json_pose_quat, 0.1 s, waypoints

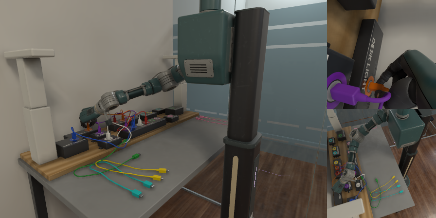R 653 152 72, 62 -34 -71, 49 87 1, 0, tips 12 38 123, 16 59 126, 6 45 63, -10 42 56, -22 41 51. Base. Camera -286 701 402, 60 -77 -23, -79 -61 -1
{"arm": {"position": [0.653, 0.152, 0.072], "rotation": [0.371, 0.234, 0.894, -0.093], "gripper": 0.000, "thumb": [0.012, 0.038, 0.123], "index": [0.016, 0.059, 0.126], "middle": [0.006, 0.045, 0.063], "ring": [-0.010, 0.042, 0.056], "little": [-0.022, 0.041, 0.051]}, "base": [0.000, 0.000, 0.000]}

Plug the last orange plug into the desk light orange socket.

{"arm": {"position": [0.651, 0.148, 0.063], "rotation": [0.355, 0.314, 0.870, -0.135], "thumb": [0.020, 0.070, 0.106], "index": [0.023, 0.024, 0.107], "middle": [0.006, 0.044, 0.064], "ring": [-0.010, 0.042, 0.057], "little": [-0.021, 0.041, 0.052]}, "base": [0.000, 0.000, 0.001]}
